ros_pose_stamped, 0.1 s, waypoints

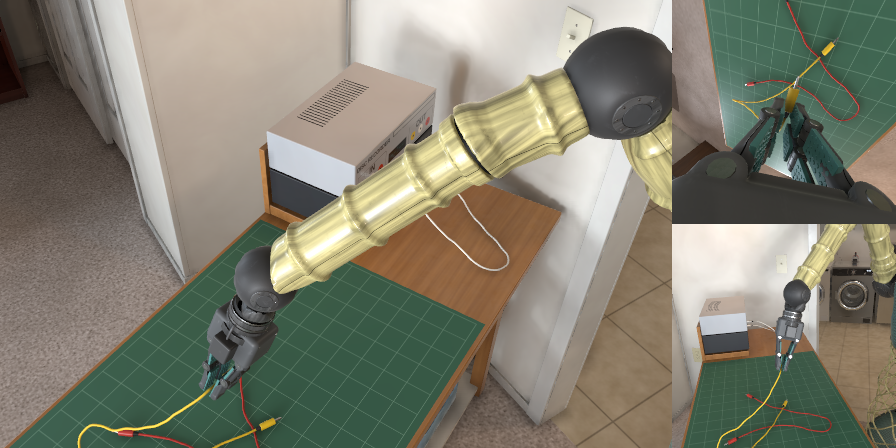R 873 -18 222, 36 9 -93, -84 47 -28, 10. Camera 599 560 1105, 12 -73 -68, -99 -16 0
pose: {position: {x: 0.8730, y: -0.0177, z: 0.2217}, orientation: {x: -0.510, y: 0.839, z: -0.057, w: 0.181}}
gripper: {position: 0.0104}

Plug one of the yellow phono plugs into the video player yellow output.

pose: {position: {x: 0.7691, y: -0.0974, z: 0.1860}, orientation: {x: -0.563, y: 0.808, z: -0.079, w: 0.156}}
gripper: {position: 0.0000}
